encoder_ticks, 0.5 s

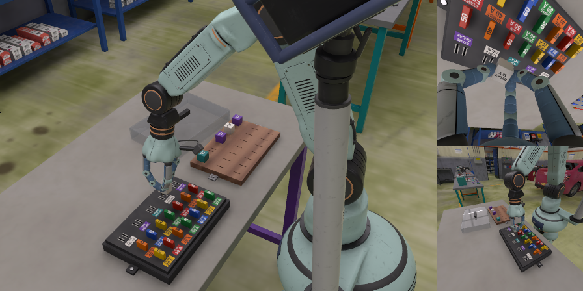R joints -11 12 119 14 42 -89, 385 124 119, -1 18 -98, 0 98 18, 13, tips 0 -32 145, 5 3 146, -4 3 146. Torso joints 289. Base. Camera -170 766 904, 40 -68 -62, -86 -51 0
1920,2185,3402,2202,2523,1035,13,0,-32,145,5,3,146,-4,3,146,289,0,0,2048

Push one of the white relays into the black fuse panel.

1709,2295,3233,2018,2594,1380,45,0,7,123,-36,-21,94,36,-21,94,289,0,0,2048
